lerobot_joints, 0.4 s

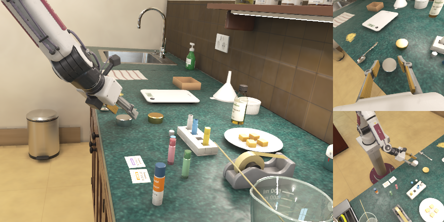R joints 2 28 115 -87 -36 -130, 618 138 46, 53 56 -63, 73 -68 0, 64. Camera 484 -735 359, 28 90 -32, 96 -27 9
{"j1.pos": 2.2, "j2.pos": 28.4, "j3.pos": 115.1, "j4.pos": -87.0, "j5.pos": -35.7, "j6.pos": -130.0, "grip.pos": 44}

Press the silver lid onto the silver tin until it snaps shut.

{"j1.pos": 2.1, "j2.pos": 27.9, "j3.pos": 114.9, "j4.pos": -88.0, "j5.pos": -35.6, "j6.pos": -128.7, "grip.pos": 44}
